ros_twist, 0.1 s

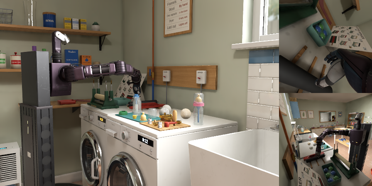R 633 -211 947, 29 -20 -94, 45 89 -5, 60, tips 13 3 104, 17 75 106, 3 76 105, -11 76 102, -23 76 91. Base. Camera -828 -1660 1157, 71 70 -9, 70 -71 0

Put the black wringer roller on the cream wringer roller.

twist: {linear: {x: 0.032, y: -0.100, z: -0.049}, angular: {x: 0.11, y: -0.10, z: 0.51}}
gripper: {position: 0.060}
thumb: {thumb_x: 0.000, thumb_y: 0.000, thumb_z: 0.000}
index: {index_x: 0.000, index_y: 0.000, index_z: 0.000}
middle: {middle_x: 0.000, middle_y: 0.000, middle_z: 0.000}
ring: {ring_x: 0.000, ring_y: 0.000, ring_z: 0.000}
little: {little_x: 0.000, little_y: 0.000, little_z: 0.000}
cmd_vel: {linear: {x: 0.000, y: 0.000}, angular: {z: 0.00}}
